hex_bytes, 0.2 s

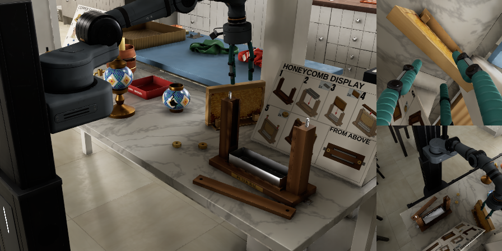R 193 496 1516, 9 100 3, -37 1 93, 68. Base. Camera 1424, 0 42 91, 100 -1 0

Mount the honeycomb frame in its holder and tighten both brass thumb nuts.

80680380D800800800778800800800
